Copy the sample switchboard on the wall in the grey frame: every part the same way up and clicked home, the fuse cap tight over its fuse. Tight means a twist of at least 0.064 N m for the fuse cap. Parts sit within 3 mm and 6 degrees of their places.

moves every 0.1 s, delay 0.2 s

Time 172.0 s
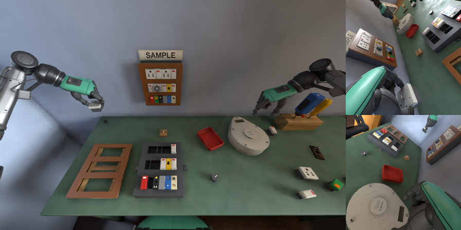C544 R603590350500600500400500508043t515507625i515587625m507544574r490540566l478539559e613546271 L411585351496597526401500486026t515482624i516428626m506455563r490457556l478459551e391570262 E500538

L500536500500499500500
L500524500
L500512499
L500503499
hold
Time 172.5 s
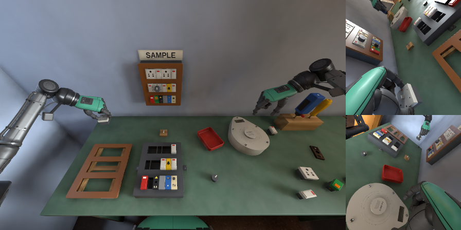C544 R603590350500600500400500508043t515507625i515587625m507544574r490540566l478539559e614546271 L411603351496597525401500485026t515482624i516428626m506455563r490457556l478459551e392575259 E500538

hold
L500500500 B500499500
B499495500
B498488500
B497481500
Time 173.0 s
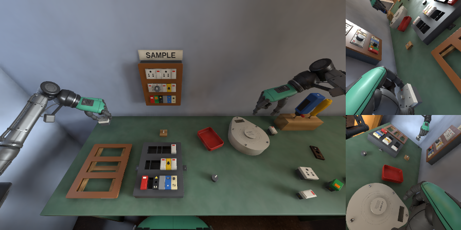C544 R604589350500600500400500508043t515507625i515587625m507544574r490540566l478539559e614546271 L411604351496597525401500485026t515482624i516428626m506455563r490457556l478459551e393575258 E500538

B496475500
B494470500
B494464500
B493459500
B492455500
